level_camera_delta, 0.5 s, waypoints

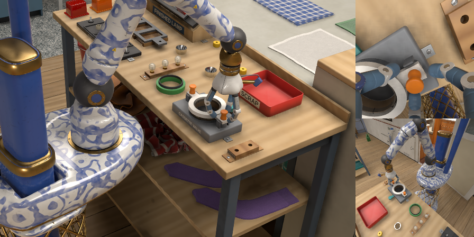R 192 1019 1490, -1 100 -1, -44 -1 -90, 44, tips 0 -31 147, 25 15 147, -25 15 147. Base. Camera 1099, 3 57 82, 100 -5 0

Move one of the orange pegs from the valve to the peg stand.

R500501500500500500467t500516499i486492498m514492498 B500500500
